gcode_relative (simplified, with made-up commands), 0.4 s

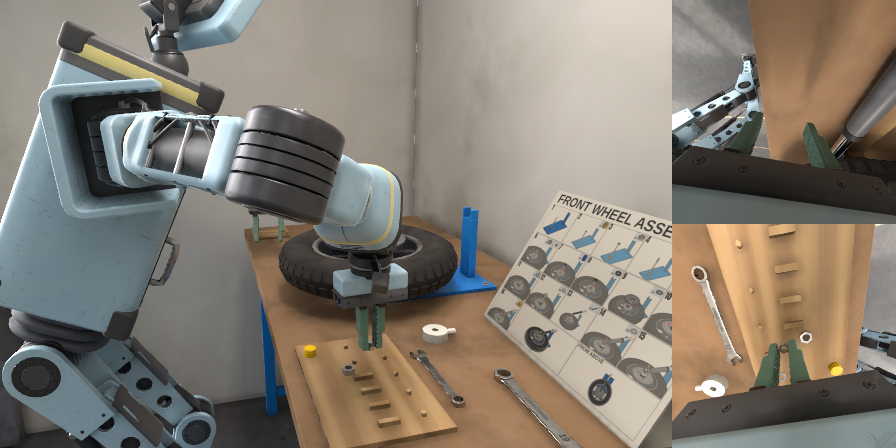R 396 -305 66, 0 0 -100, -100 -6 0, 13. L 317 359 70, -9 -40 -91, 98 -19 -1, 57. Base. Camera 158 -994 449, 25 94 -25, 97 -26 -2

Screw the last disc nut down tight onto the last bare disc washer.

T1 G91 G1 X23.6 Y81.0 Z38.9 A0.1 B-0.2 C26.6 S0.0
